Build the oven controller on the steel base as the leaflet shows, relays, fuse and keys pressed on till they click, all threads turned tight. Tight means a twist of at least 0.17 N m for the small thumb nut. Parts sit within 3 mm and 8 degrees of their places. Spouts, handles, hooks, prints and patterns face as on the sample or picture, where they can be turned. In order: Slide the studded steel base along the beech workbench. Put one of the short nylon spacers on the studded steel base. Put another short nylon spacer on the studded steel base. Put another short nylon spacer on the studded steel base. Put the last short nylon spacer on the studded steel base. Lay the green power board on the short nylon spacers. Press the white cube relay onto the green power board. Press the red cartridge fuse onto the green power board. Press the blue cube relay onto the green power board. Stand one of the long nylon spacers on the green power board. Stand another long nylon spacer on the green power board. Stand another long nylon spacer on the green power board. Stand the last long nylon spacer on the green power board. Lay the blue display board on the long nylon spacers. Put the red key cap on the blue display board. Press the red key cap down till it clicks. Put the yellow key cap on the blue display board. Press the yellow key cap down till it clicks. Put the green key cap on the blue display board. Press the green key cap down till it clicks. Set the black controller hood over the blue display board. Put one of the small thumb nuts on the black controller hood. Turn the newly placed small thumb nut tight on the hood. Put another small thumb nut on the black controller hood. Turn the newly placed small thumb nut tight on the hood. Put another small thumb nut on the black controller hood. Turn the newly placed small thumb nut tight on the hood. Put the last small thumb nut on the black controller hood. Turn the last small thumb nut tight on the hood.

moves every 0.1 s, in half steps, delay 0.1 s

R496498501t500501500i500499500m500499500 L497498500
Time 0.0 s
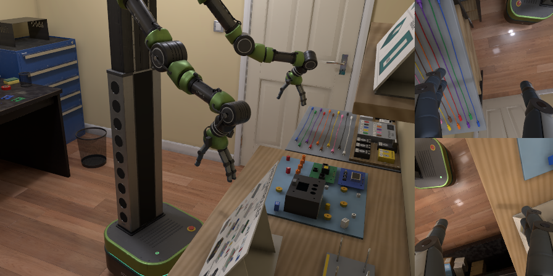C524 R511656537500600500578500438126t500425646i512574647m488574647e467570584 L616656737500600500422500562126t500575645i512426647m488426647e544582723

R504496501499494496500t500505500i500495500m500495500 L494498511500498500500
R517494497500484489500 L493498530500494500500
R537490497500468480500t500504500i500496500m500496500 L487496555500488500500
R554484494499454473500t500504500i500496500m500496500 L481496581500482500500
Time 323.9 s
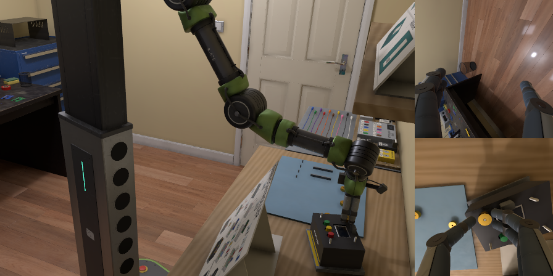C524 R611664488501600500483500401027t500477646i512521647m488521647e536587511 L345674707504574567489567427126t500575645i512426647m488426647e399606617

R496506501501438502500
R496508501t500505500i500495500m500495500
Rt500501499i500499499m500499499
R498500501500530500500t500504498i500498499m500497499
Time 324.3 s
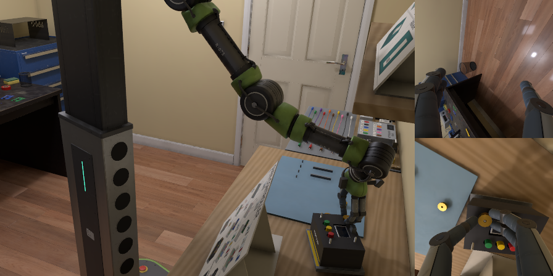C524 R611665488500600500520500402018t500482646i512516647m488518647e542582509 L346674707504574567489567427126t500575645i512426647m488426647e399606617

R500500500500572500500t500506497i500496498m500495498
R500500500500610500500t500506498
R500498500499626498500t500506498i500496499m500494498
R500498500499632498500
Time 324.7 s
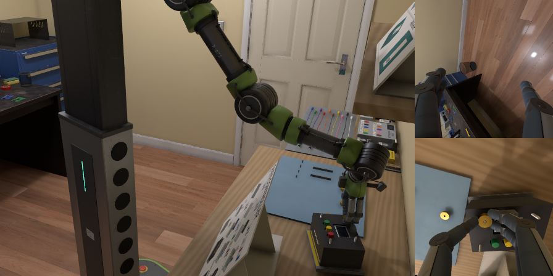C524 R611666488499600500477499403016t500483644i512515645m488517646e533590513 L346674707504574567489567427126t500575645i512426647m488426647e399606617

R499498498499632498500t500506498i500496499m500493498
R499498498501632497500
R499498498499632498500t500507498i500495499m500492498
R500498500499630498500t500506498i500496499m500494498
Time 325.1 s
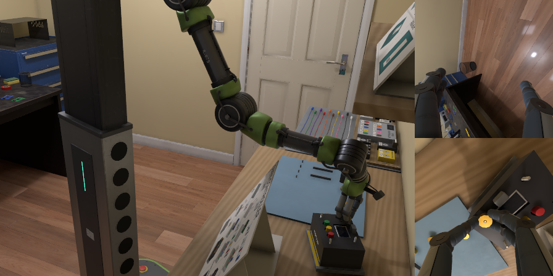C524 R612666488499600500415499448015t500484644i512515646m488517646e521598520 L345674707504574567489567427126t500575645i512426647m488426647e399606617

R500498500499626498500t500507498i500495499m500493498
R500496500499604498500t500504499i500497499m500496499
R498490501499564498500t500501500i500499500m500499500
R498488501500508500500t500498500i500501500m500501500
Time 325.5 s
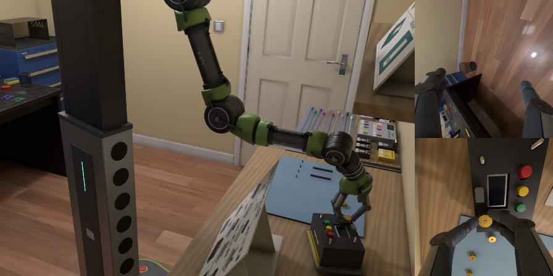C524 R612665487500600500401500515015t500484644i512515646m488517646e516601526 L345674707504574567489567427126t500575645i512426647m488426647e399606617

R498490501500448500500t500497500i500502500m500503500
R498494501500402500500t500497499i500503499m500504499
R498498501500378500500t500498500m500503500
R498498501502370499500i500502500
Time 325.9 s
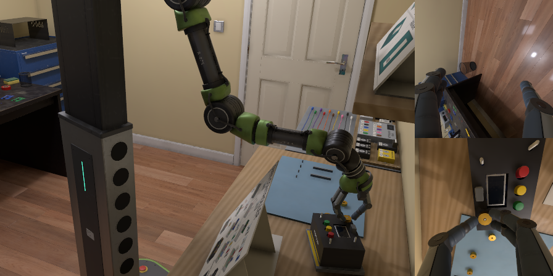C524 R611664488499600500401499485021t500480644i512518646m488520646e518599523 L345674707504574567489567427126t500575645i512426647m488426647e399606617

R500498500502368499500t500499500i500502500
R500498500502366499500t500498500i500502500m500501500
R498498501502366499500t500498501i500502501
R498498501502368499500t500498501i500502501
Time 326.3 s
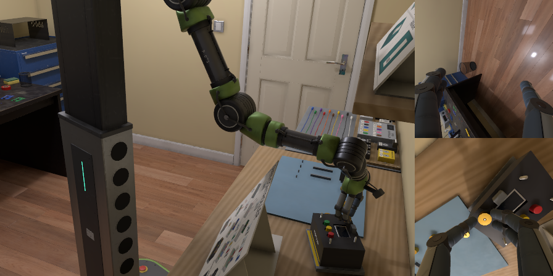C524 R611664488500600499442499419025t500479644i512520646m488521646e529593515 L345674707504574567489567427126t500575645i512426647m488426647e399606617

R497496499502368499500
R496498501502384499500t500504500i500495500m500495500
R496502501502426499500
R497508503t500505500i500495500
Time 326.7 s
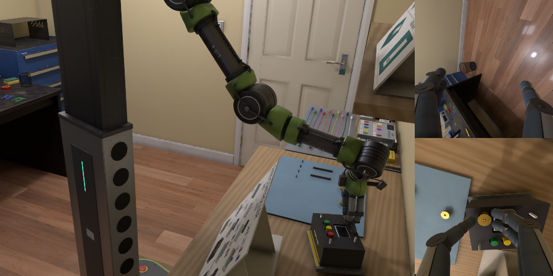C524 R611664488500600500512500401023t500479645i512519647m488520646e541583510 L346674707504574567489567427126t500575645i512426647m488426647e399606617

Rt500502500i500499500m500499500
R498502501498516501500t500503499i500497499m500498499
R498500501498558501500t500506497i500494498m500494498
R500502500500598500500t500509496i500492497m500492497
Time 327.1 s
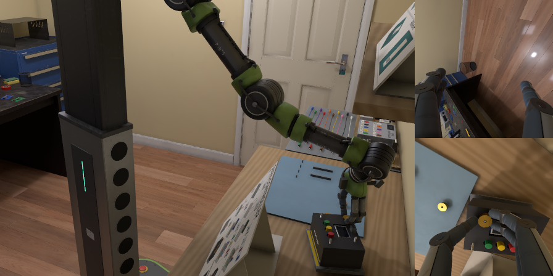C524 R611665488500600500515500401018t500482645i512517646m488518646e540584510 L346674707504574567489567427126t500575645i512426647m488426647e399606617

R500500500500624500500
R497498499502632499500t500508497m500491497
R498498501502634499500
R498498501501634497500
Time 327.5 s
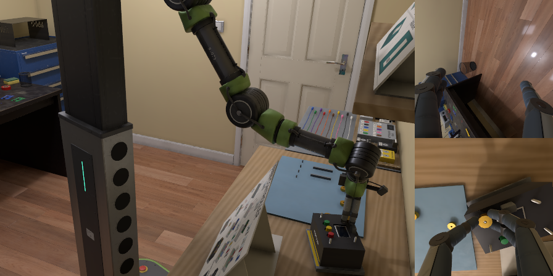C524 R612666488499600500447499415015t500483644i512515646m488517646e528594516 L346674707504574567489567427126t500575645i512426647m488426647e399606617

R498498501499634498500
R498498501499632498500
R498498501499628498500
R498498501499614498500
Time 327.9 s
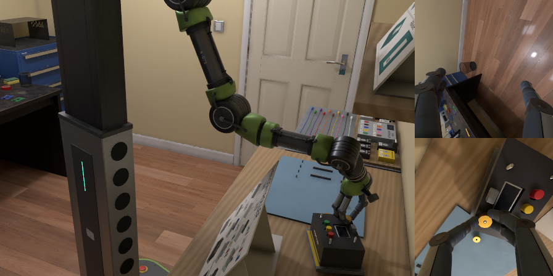C524 R612666487499600501402499478015t500483644i512515646m488517646e518600523 L346674707504574567489567427126t500575645i512426647m488426647e399606617

R501498502499578496500
hold
hold
hold
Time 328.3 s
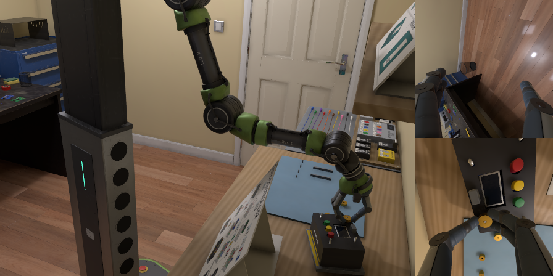C524 R611666487500600501402500521015t500483644i512515646m488517646e516601526 L345674707504574567489567427126t500575645i512426647m488426647e399606617

hold
R501492502t500506499i500496499m500494499
R501488502500492500500t500502500i500499500m500498500
R499488503500456500500t500499500i500501500m500501500
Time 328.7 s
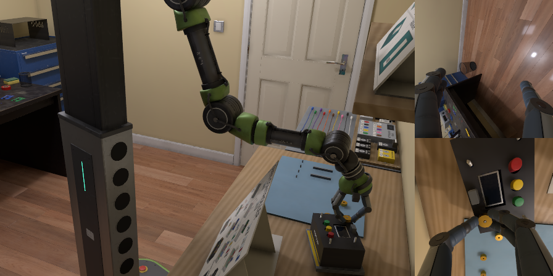C524 R611665487500600500402500520017t500483645i512515646m488518647e516601526 L345674707504574567489567427126t500575645i512426647m488426647e399606617

R499490503498416501500t500498499i500502499m500502499
R499492503500386500500t500498499i500502499m500503499
R499496503500372500500
R502496499502368499500
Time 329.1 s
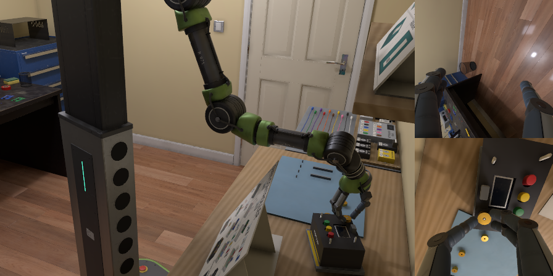C524 R611664488499600500407499464022t500480644i512518646m488520646e519599522 L345674707504574567489567427126t500575645i512426647m488426647e399606617

R499498498501366497500i500502500
R499498498501368497500m500501501
R498498501502368499500t500499501
R498498501500368500500t500498501i500502501
